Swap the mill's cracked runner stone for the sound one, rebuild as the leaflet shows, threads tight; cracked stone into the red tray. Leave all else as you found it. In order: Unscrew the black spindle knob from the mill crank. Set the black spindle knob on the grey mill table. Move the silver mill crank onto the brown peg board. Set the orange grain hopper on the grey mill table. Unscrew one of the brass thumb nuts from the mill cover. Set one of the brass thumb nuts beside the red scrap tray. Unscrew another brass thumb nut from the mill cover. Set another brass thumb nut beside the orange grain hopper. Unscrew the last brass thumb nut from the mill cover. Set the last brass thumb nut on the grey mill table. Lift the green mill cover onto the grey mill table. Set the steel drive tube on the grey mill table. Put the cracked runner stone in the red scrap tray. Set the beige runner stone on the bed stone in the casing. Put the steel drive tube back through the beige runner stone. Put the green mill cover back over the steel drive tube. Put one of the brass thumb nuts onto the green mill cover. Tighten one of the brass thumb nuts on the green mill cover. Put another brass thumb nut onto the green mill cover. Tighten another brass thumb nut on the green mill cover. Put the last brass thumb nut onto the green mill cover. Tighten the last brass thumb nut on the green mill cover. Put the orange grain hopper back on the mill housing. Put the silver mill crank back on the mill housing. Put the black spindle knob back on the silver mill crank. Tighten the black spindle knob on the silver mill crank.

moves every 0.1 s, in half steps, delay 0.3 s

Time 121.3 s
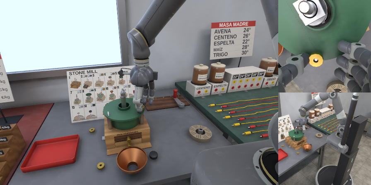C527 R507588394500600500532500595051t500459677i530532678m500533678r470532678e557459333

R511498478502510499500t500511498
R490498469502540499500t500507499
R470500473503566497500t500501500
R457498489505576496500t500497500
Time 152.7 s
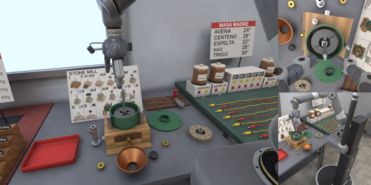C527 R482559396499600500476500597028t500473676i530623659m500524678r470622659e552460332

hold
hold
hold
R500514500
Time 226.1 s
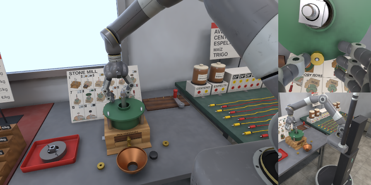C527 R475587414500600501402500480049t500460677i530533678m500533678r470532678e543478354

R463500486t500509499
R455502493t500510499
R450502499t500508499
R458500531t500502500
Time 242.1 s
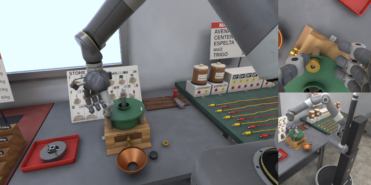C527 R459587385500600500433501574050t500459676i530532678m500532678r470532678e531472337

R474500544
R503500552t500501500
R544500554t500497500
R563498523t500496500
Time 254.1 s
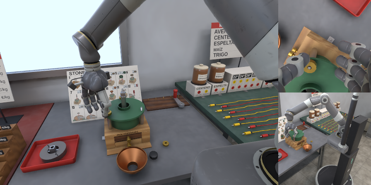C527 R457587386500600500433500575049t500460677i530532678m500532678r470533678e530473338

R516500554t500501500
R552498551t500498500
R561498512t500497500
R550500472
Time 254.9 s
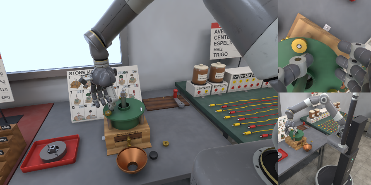C527 R466587394499600501433499575043t500466676i530532678m500532678r470533678e535472340

R488500466t500497501
R477502465
R464504472
R464504478500492500500
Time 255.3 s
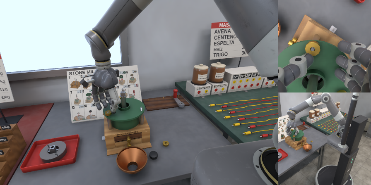C527 R467587389500600500433500574044t500465676i530532678m500532678r470533678e536469337

R485502476500462500500t500505500
R510500474500432500500t500506499
R521500488500420500500
R521502504500418500500t500502499
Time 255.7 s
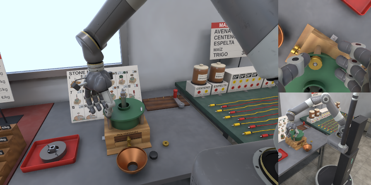C527 R462588383500600500424500565047t500462677i530532678m500532678r470533678e534469336

R517502512498418501500
R517502512498426501500
R512500505500456500500t500499500
hold
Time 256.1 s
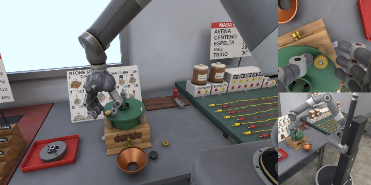C527 R466588382500600500400500508043t500466676i530532678m500532678r470533678e540468339

hold
hold
R501500502500500500500t500505500i500494500m500495500r500495500
Rt500512500i500487500m500488500r500488500
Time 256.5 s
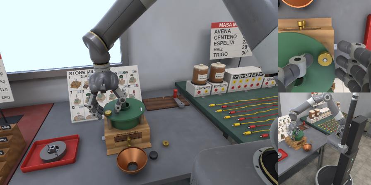C527 R468588383500600500401500488044t500465676i530532678m500532678r470533678e541468340

Rm500488500r500488500
Rt500501500i500499500m500499500r500499500
Rt500510497i500496498m500495498r500495498
Rt500522491i500490496m500488495r500490496
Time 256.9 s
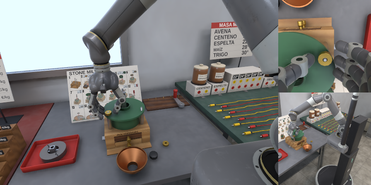C527 R468588383500600500401500488028t500473676i530523679m500524679r470524678e541468340

Rt500534483i500482493m500480493r500482493
Rt500533483i500483494m500478492r500484494
R496498498500510500500t500531484i500488496m500474491r500488496
R493498498500548500500t500525488i500495499r500495499
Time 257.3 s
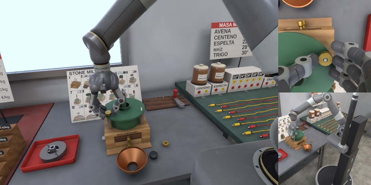C527 R469588383500600500401500488023t500479674i530514675m500525678r470514675e541468340

R492504496500586500500t500519492i500500501m500477493r500500501
R493506495498602501500t500510497i500504503m500482495r500504503
R494508492498606501500t500506498i500506503m500486496r500506503
R492508494500606500500t500501501i500508504m500490498r500508504
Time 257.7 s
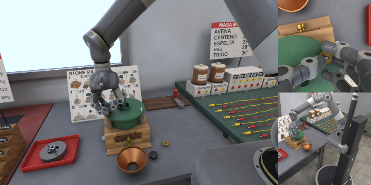C527 R469587384500600500403500522010t500490670i530503672m500523678r470504671e540467338

R492510494500602500500t500497502i500508503m500493499r500508503
R492510494498570501500t500495502i500509502m500497499r500509502
R488512492500528503500t500487503i500514502m500507500r500513502
Rt500481504i500518502m500513501r500517502
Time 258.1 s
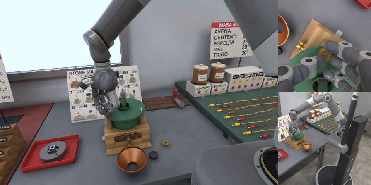C527 R469586384501600500447500585008t500487672i530511676m500518678r470512676e537467333

Rt500479504i500516502m500514501r500515502
R499512498t500479504i500510501r500510501
Rt500488501
Rt500497500
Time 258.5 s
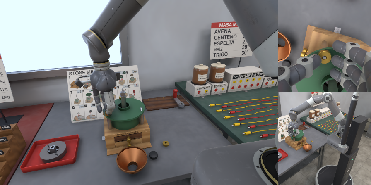C527 R468588382500600500458500591032t500473675i530528678m500528678r470528678e536467332

hold
Rt500502500
Rt500502500
hold
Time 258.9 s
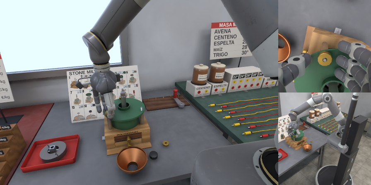C527 R468588383500600500458500591046t500463676i530532678m500533678r470532678e536467333

hold
R500482500
R503460497i500499500m500499500r500499500
R512436490500502500500t500505499i500496499m500497499r500497499
R524422478t500502500i500498500m500497500r500498500
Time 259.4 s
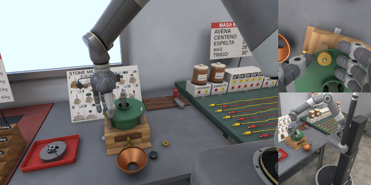C527 R468587383500600500458500591044t500465676i530532678m500533678r470532678e536466332

R530426473t500507498i500496499m500496499r500496499
R531444472t500500501i500499500m500501500r500500501
R531470475499502498500i500501500m500500501r500500501
R532492476i500501500m500501500r500501500
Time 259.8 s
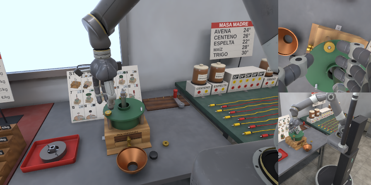C527 R471573380499600501459499591040t500468676i530530678m500530678r470530678e541462327

R542512476500502500500t500499500
R555526473
R576538469500504500500
R590546471502504499500
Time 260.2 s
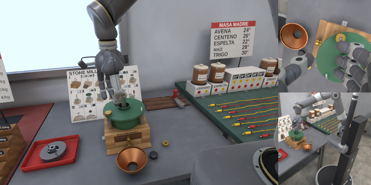C527 R480569374499600501460499591040t500468676i530530678m500530678r470530678e551455319

R596550478502504499500
R596550488500504500500
R595550502500504500500
R589548515502504499500
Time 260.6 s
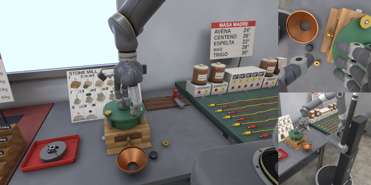C527 R498578368499600502462498593040t500468676i530530678m500530678r470530678e559452313

R572546519
R556548518500502500500
R549562522501502502500
R547578523
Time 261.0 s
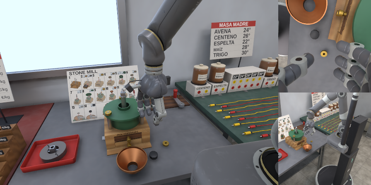C527 R517589370499600502464497593040t500468676i530530678m500530678r470530678e562451313

R538588521502502499500
R528590516
R518572509
R509546505
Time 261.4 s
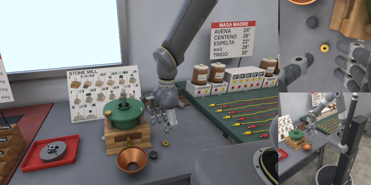C527 R527603374498600502466497594040t500468676i530530678m500530678r470530678e560454321

R504522502
hold
hold
hold
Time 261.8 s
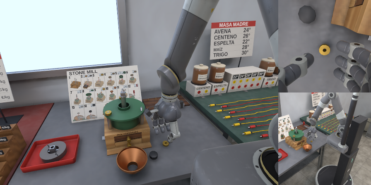C527 R530617376499600503466497594040t500468676i530530678m500530678r470530678e554460334

R498512501
R500526503
R500538503
R501544502
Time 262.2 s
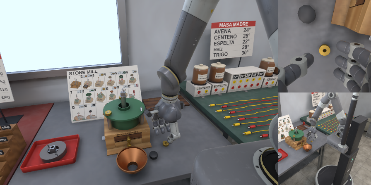C527 R530618376499600503466497594040t500468676i530530678m500530678r470530678e554461335

R500538500
R500526500
R502512499
R502504499
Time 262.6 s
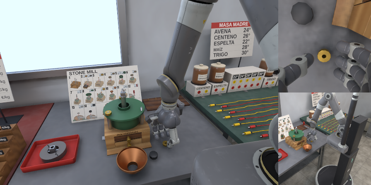C527 R530627377499600503466497594040t500468676i530530678m500530678r470530678e550466342

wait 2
Rt500508500i500492500m500492500r500492500
Rt500511500i500489500m500489500r500488500
Rt500508500i500494500m500493500r500493500
Rt500503499i500499500m500499500r500499500
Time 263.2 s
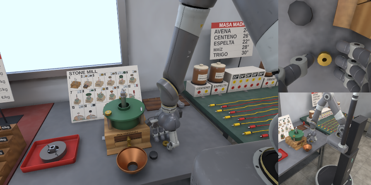C527 R530628376499600503466497594039t500468676i530530678m500530678r470530678e549467343

Rt500503498i500500499m500499499r500501499
hold
Rt500505499i500497499m500496499r500498499
Ri500498500r500498500
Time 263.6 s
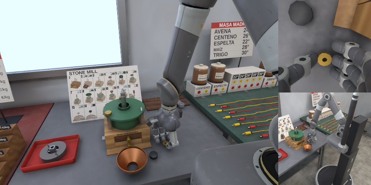C527 R530628376499600503466497594026t500474676i530522678m500524678r470522678e549467343

hold
hold
Rt500503500
R498492501
R498476501
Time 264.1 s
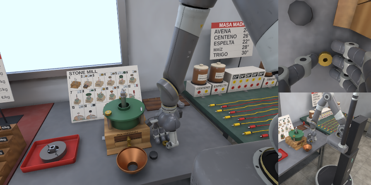C527 R530628376499600503466497594025t500476675i530520677m500524678r470521677e549467343

R498452501m500495499
R498428501
R491412505
R484404508
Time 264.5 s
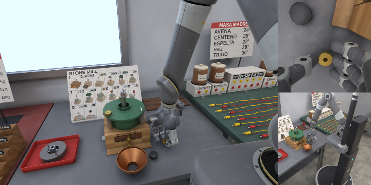C527 R530623377499600503466497594025t500476676i530520677m500524678r470520677e551464339

R476400512500500500500
R470400514
R464404519500500500500
R459408523
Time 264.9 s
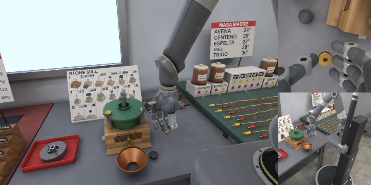C527 R526602378498600504466496594025t500476676i530520677m500524678r470520677e559455324

R447416527500500500500
R436430532502500499500
R433448534
R440468531
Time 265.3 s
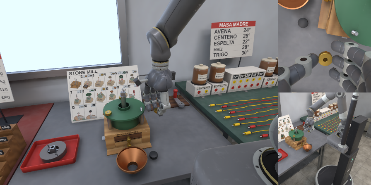C527 R517582383498600505466495594025t500476676i530520677m500524678r470520677e563452315

R459494523501500502500
R479520512
R493536504
R498538501
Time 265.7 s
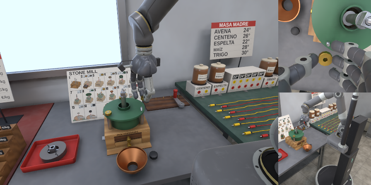C527 R505574389499600505466495594025t500476676i530520677m500524678r470520677e558454319

R500530500
hold
hold
hold
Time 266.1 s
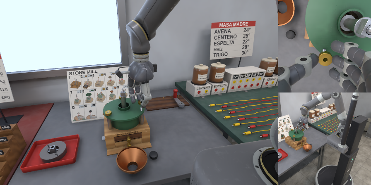C527 R504582390498600506466494594025t500476676i530520677m500524678r470520677e555456323

R500502500
R500506500497500500500
R500512500
R501516502498500501500
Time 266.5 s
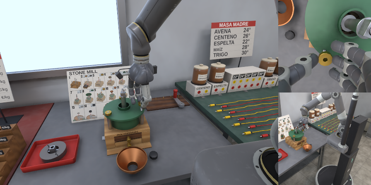C527 R504582390498600506466494594025t500476676i530520677m500524678r470520677e555456323

R500518500
R500514500500506500500
R499508498500542500500
R499504498500580500500
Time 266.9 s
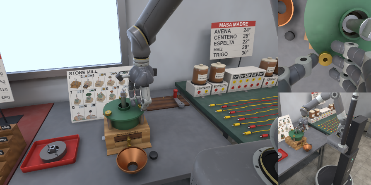C527 R504586390498600504466495594025t500476676i530520677m500524678r470520677e554457326

R497500500500594500500t500504499i500499500m500495499r500499500
R497500500500598500500
R497500500500600500500
R497500500500600500500
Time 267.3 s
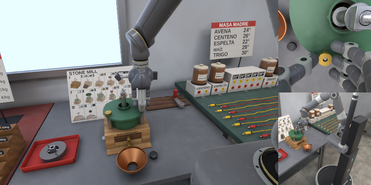C527 R503587390500600504515496599023t500477676i530520677m500523678r470520677e551457325

R498500501500602500500r500499500
R498500501502606499500m500494498
R498500501502584499500
R500500500500540500500
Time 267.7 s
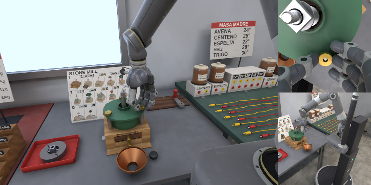C527 R503587390503600503580496560023t500477676i530519677m500524678r470519677e546458323

hold
R500500500
hold
Rt500502499m500497499
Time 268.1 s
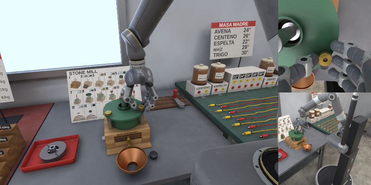C527 R503587390504600502597495525023t500477676i530519677m500523678r470519677e544459323

Rt500499500m500499500
Rt500498500i500502500m500501500r500502500
Rt500497500i500503500m500503500r500503500
Rt500496500i500505500m500504500r500505500
Rt500492500i500509500m500508500r500509500
Rt500491500i500510501r500510501
Ri500508501r500509501
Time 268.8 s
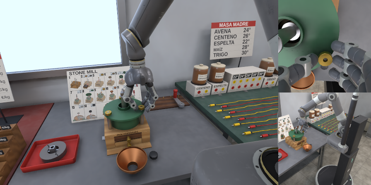C527 R503587390504600502597495526029t500474676i530522677m500526678r470521677e544459323

Ri500505501
hold
R501500502500480500500
R503502503498446501500
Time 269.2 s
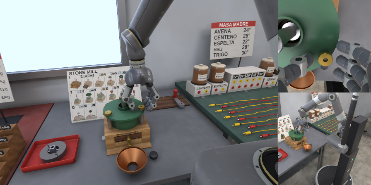C527 R503587390504600502597495526043t500466676i530531678m500533678r470531678e544459323

R504502505498422504500
R505502503497414505500
R506500511497414503500
R508500522496414501500
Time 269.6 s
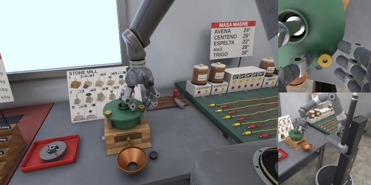C527 R503587391502600502582497558044t500466676i530532678m500533678r470532678e546459324

R502500527496434501500
R489500527498470501500
R484500528
R488500533t500506499
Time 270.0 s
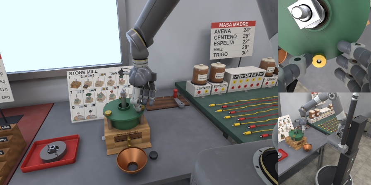C527 R504587394500600500534500594048t500462676i530532678m500533678r470532678e549460329

R499500534t500508499
R508500535
R516500541t500509499
R522502546t500508499
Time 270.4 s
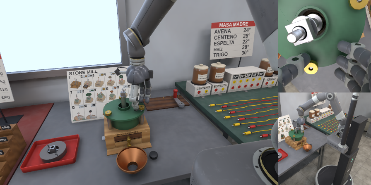C527 R501587399500600500531500595050t500460677i530532678m500533678r470532678e547462332

R540500530t500504499
R564498499t500499500
R560498466t500497500
R523498445
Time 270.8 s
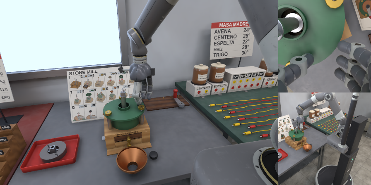C527 R506588408500600500532500595041t500469676i530532678m500533678r470532678e548464337

R490500446500498500500
R480502460
R480500472t500498501
R475500482t500496501
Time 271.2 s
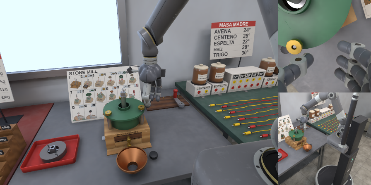C527 R512587399500600500531500595042t500468675i530532678m500533678r470532678e553459330

R467500488
R458500496t500495501
R458500509
R467500519
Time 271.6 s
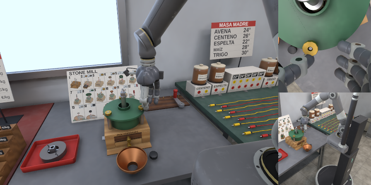C527 R509588394500600500530500595045t500465676i530532678m500533678r470532678e552459328

R479498528t500504499
R488500533t500505499
R499500537t500507499
R508500538t500508499
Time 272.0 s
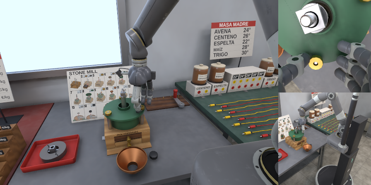C527 R502588395500600500530500595050t500460677i530532678m500533678r470532678e549460330

R514500543t500509499
R524500548t500509498
R539500532
R564500499t500500499
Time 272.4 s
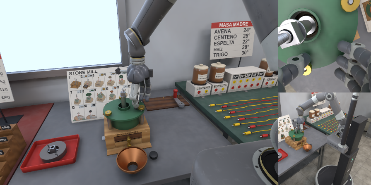C527 R502588404500600500531500595046t500464676i530532678m500533678r470532678e547463335

R562498468t500497501
R523498445
R488500445
R478500461t500499500
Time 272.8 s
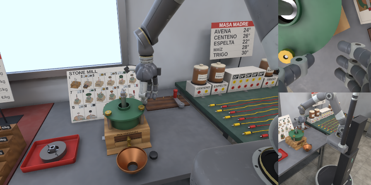C527 R513587405499600500531500595042t500468675i530532678m500533678r470532678e552461334

R485500479t500498500
R491500492
Rt500496501
hold
